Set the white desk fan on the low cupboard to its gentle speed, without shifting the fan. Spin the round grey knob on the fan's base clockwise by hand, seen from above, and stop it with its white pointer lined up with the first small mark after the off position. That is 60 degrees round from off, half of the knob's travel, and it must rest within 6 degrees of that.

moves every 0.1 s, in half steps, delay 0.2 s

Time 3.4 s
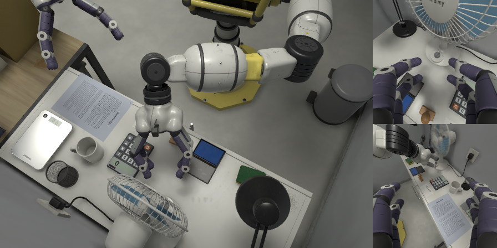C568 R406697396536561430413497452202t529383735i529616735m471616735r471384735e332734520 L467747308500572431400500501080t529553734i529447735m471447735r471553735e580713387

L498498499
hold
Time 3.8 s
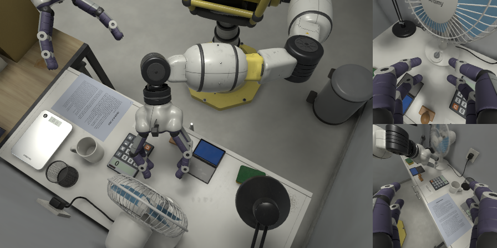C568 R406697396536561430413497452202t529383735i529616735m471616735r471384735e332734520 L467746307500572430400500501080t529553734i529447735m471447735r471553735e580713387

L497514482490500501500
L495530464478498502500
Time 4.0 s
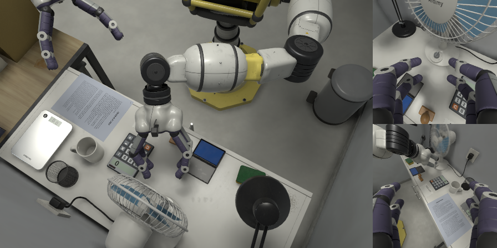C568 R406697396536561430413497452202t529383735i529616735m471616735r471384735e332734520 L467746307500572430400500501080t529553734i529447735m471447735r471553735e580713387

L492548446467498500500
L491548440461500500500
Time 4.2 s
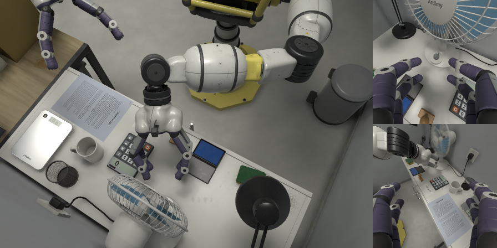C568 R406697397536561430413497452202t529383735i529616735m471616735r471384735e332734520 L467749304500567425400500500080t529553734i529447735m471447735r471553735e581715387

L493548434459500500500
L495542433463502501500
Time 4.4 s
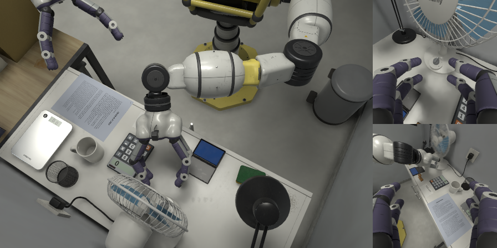C568 R406697396536561430413497452202t529383735i529616735m471616735r471384735e332734520 L466753297501556417400500499080t529553734i529447735m471447735r471553735e581718385

L496536435475502500500
L499528438485502500500
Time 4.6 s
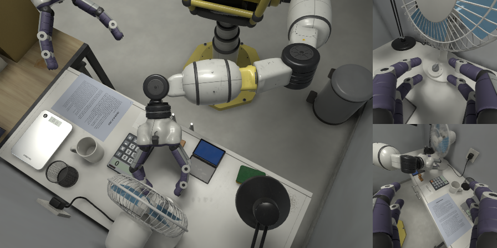C568 R406697396536561430413497452202t529383735i529616735m471616735r471384735e332734520 L465757290501545411400500499080t529553734i529447735m471447735r471553735e581722384

L500516451
L502508467
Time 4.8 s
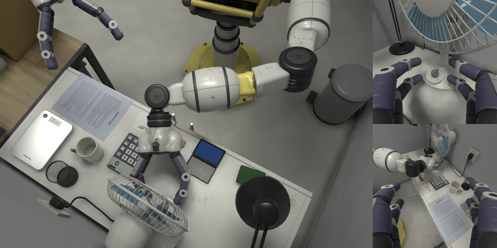C568 R406697396536562430413497452202t529383735i529616735m471616735r471384735e332734520 L465760283501539408400501499080t529553734i529447735m471447735r471553735e579725384

L502502483
hold
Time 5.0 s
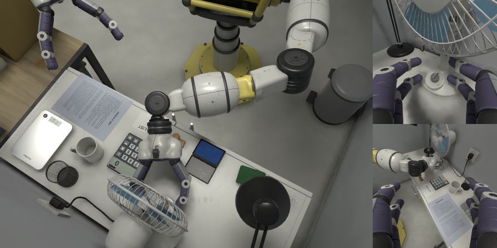C568 R406697396536561430413497452202t529383735i529616735m471616735r471384735e332734520 L465761279501539408400501499080t529553734i529447735m471447735r471553735e579726384

L500500500
hold
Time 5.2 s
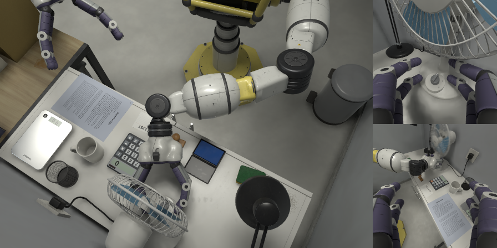C568 R406697396536561430413497452202t529383735i529616735m471616735r471384735e332734520 L465761278500539408400500500080t529553734i529447735m471447735r471553735e579726384

hold
hold
hold
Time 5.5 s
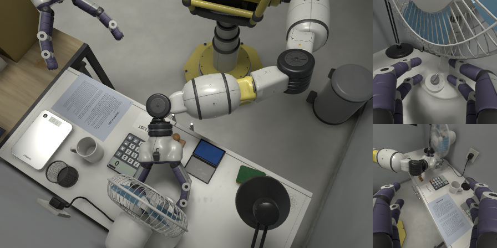C568 R406697396536561430413497452202t529383735i529616735m471616735r471384735e332734520 L465761278500539408400500500080t529553734i529447735m471447735r471553735e579726384

hold
L502500500
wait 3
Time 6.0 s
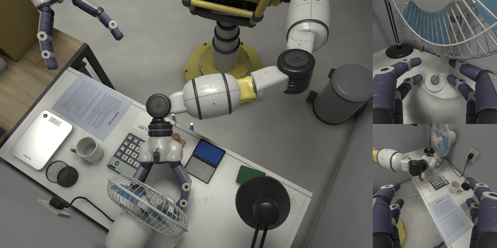C568 R406697396536561430413497452202t529383735i529616735m471616735r471384735e332734520 L465761278500539408400500500080t529553734i529447735m471447735r471553735e580726384

L500502500
L500504498
L500504498
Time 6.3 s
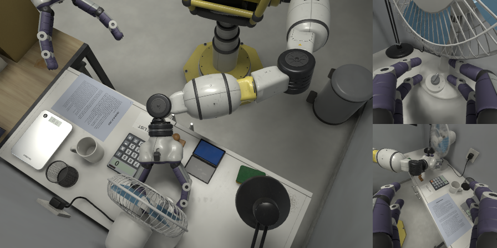C568 R406697396536561430413497452202t529383735i529616735m471616735r471384735e332734520 L465761278500539408400500500080t529553734i529447735m471447735r471553735e580726384

hold
hold
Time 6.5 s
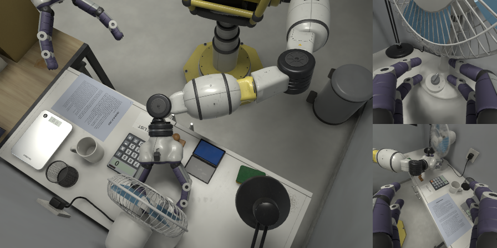C568 R406697396536561430413497452202t529383735i529616735m471616735r471384735e332734520 L465761278500539408400500500080t529553734i529447735m471447735r471553735e579726384

Lt500515500i500490500m500508500r500492500
Lm500505502r500495502
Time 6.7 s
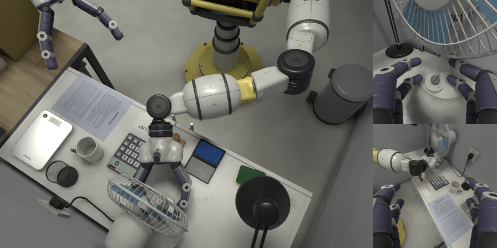C568 R406697396536561430413497452202t529383735i529616735m471616735r471384735e332734520 L465761278500539408400500500081t529553734i529447735m471447735r471553735e579726384

Li500490500m500512498r500488498
Li500492500m500512498r500488498
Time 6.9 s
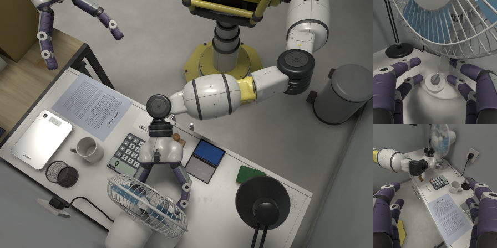C568 R406697396536561430413497452202t529383735i529616735m471616735r471384735e332734520 L465761278500539408400500500101t529566735i529439735m471452736r471548736e579726384

Lm500512498r500488498
Lm500510498r500490498
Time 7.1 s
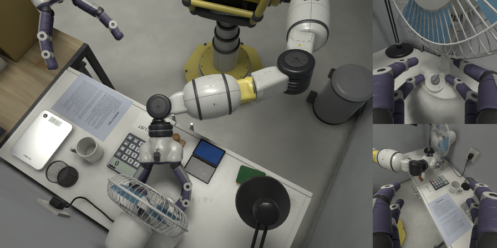C568 R406697396536561430413497452202t529383735i529616735m471616735r471384735e332734520 L465761278500539408400500500106t529567734i529436735m471459734r471541734e579726384

Lm500510498r500490498
Lm500509498r500491498
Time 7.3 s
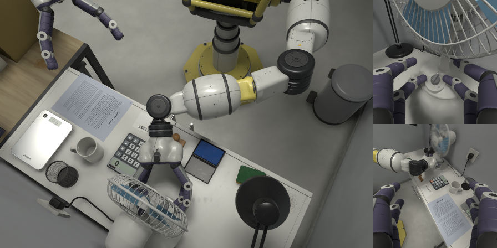C568 R406697396536561430413497452202t529383735i529616735m471616735r471384735e332734520 L465761278500539408400500500109t529567734i529433735m471465733r471535733e579726384

Lm500508499r500492499
Lm500508499r500492499
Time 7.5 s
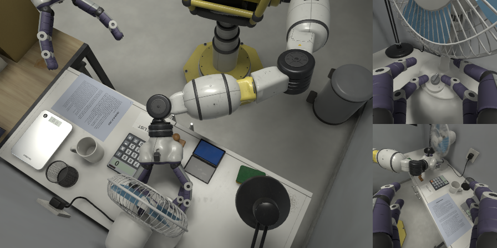C568 R406697396536561430413497452202t529383735i529616735m471616735r471384735e332734520 L465761278500539408400500500109t529567734i529433735m471472732r471528732e579726384

Lm500508499r500492499
Lm500508498r500493498
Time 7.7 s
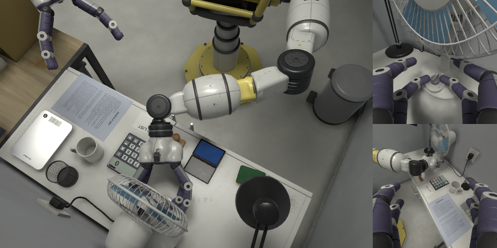C568 R406697396536561430413497452202t529383735i529616735m471616735r471384735e332734520 L465761278500539408400500500109t529567734i529433735m471475731r471527732e579727384

Lm500509498
L502500500504508499500r500493498
L503500497506518500500m500507498
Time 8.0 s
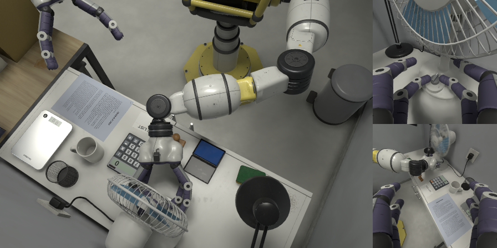C568 R406697396536561430413497452202t529383735i529616735m471616735r471384735e332734520 L465761278500539408400500500109t529567734i529433735m471476732r471527732e579726384

L505500495510528499500
L503500495512534499500
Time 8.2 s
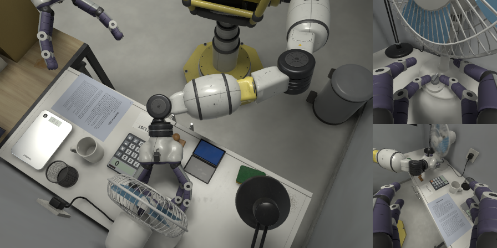C568 R406697396537561430413497452202t529383735i529616735m471616735r471384735e332734520 L465761278497540408400501503109t529567734i529433735m471477732r471527732e584726382

L503500495512536499500
L503500495512538499500
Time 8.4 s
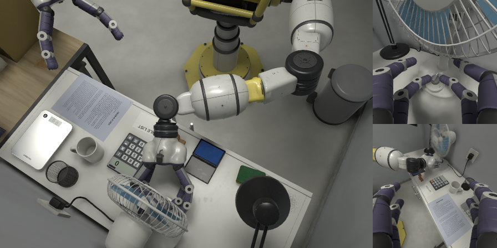C568 R406697396536561430413497452202t529383735i529616735m471616735r471384735e332734520 L465761278488543411401501513109t529567734i529433735m471477732r471528733e591726381

L503500495510538499500
L503500495508538498500
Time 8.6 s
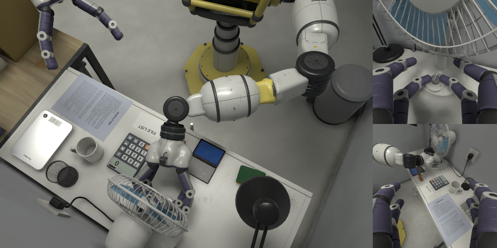C568 R406697396537561430413497452202t529383735i529616735m471616735r471384735e332734520 L465762277478547415403501526109t529567734i529433735m471477732r471528733e599726379

L501500498506538499500
L501502498504538501500
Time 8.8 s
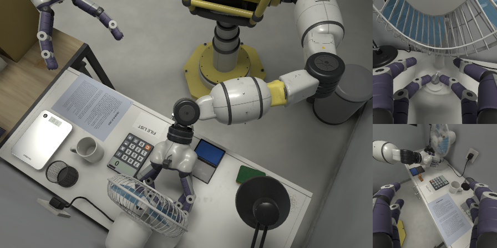C568 R406697396537561430413497452202t529383735i529616735m471616735r471384735e332734520 L464762277467550420408501538109t529568734i529433735m471477732r471528733e606726378

L504502499501538504500
L504502499497538505500
